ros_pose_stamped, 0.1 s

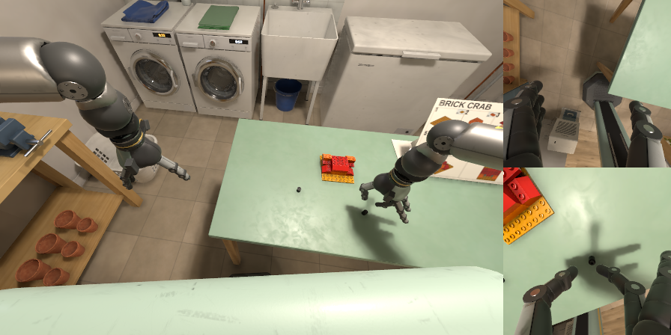R 395 -430 900, 1 0 -100, -58 -82 -1, 27, tips 0 -23 145, 23 102 129, 0 21 147, -23 103 129. L 421 241 1060, 0 0 -100, 0 -100 0, 126, tips 0 76 145, 23 -74 147, 0 -74 147, -23 -74 147. Base. Camera 125 -4 1529, 56 -2 -83, -4 -100 0
right_pose: {position: {x: 0.3952, y: -0.4300, z: 0.9001}, orientation: {x: -0.953, y: 0.303, z: -0.006, w: 0.001}}
right_gripper: {position: 0.0266}
right_thumb: {thumb_x: 0.0000, thumb_y: -0.0230, thumb_z: 0.1450}
right_index: {index_x: 0.0230, index_y: 0.1023, index_z: 0.1294}
right_middle: {middle_x: 0.0000, middle_y: 0.0213, middle_z: 0.1470}
right_ring: {ring_x: -0.0230, ring_y: 0.1027, ring_z: 0.1291}
left_pose: {position: {x: 0.4207, y: 0.2415, z: 1.0595}, orientation: {x: -1.000, y: 0.000, z: 0.001, w: 0.000}}
left_gripper: {position: 0.1261}
left_thumb: {thumb_x: 0.0000, thumb_y: 0.0757, thumb_z: 0.1449}
left_index: {index_x: 0.0230, index_y: -0.0740, index_z: 0.1465}
left_middle: {middle_x: 0.0000, middle_y: -0.0740, middle_z: 0.1465}
left_ring: {ring_x: -0.0230, ring_y: -0.0740, ring_z: 0.1465}
base: {forward: 0.0000, left: 0.0000, turn_left: 0.000}

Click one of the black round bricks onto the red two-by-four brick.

right_pose: {position: {x: 0.3779, y: -0.4300, z: 0.8812}, orientation: {x: -0.940, y: 0.340, z: -0.006, w: 0.001}}
right_gripper: {position: 0.0268}
right_thumb: {thumb_x: 0.0000, thumb_y: -0.0231, thumb_z: 0.1450}
right_index: {index_x: 0.0230, index_y: 0.1028, index_z: 0.1297}
right_middle: {middle_x: 0.0000, middle_y: 0.0214, middle_z: 0.1470}
right_ring: {ring_x: -0.0230, ring_y: 0.1030, ring_z: 0.1290}
left_pose: {position: {x: 0.4212, y: 0.2416, z: 1.0595}, orientation: {x: -1.000, y: 0.000, z: 0.001, w: 0.000}}
base: {forward: 0.0000, left: 0.0001, turn_left: 0.000}
